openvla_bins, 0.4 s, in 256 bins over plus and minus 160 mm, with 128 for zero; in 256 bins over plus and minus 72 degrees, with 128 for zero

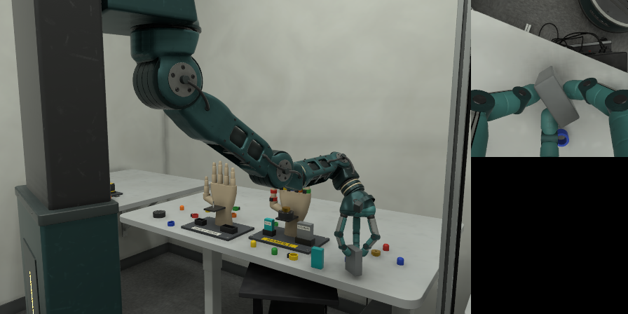R 327 253 1026, -5 99 -9, -69 4 72, 24, tips 0 -18 151, 21 12 153, -16 9 150. Base. Camera 459, 0 -99 -14

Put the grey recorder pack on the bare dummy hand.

107 103 147 145 124 140 16 128 128 128 128 128 128 128 128 128 128 128 128
